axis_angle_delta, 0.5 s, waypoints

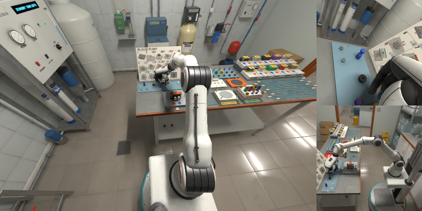R 798 35 39, 0 0 -100, 66 75 0, 10, tips 24 44 154, 25 89 157, 8 61 105, -14 57 94, -30 55 85. Base. Camera 19 148 671, 63 -7 -77, -11 -99 0

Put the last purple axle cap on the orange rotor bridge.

position: -0.8 0.7 -2.6; rotation: -0.05 -1.00 -0.08 0.4; thumb: 0.0 0.0 0.0; index: 0.0 0.0 0.0; middle: 0.0 0.0 0.0; ring: 0.0 0.0 0.0; little: 0.0 0.0 0.0
base: 0.0 0.0 0.0
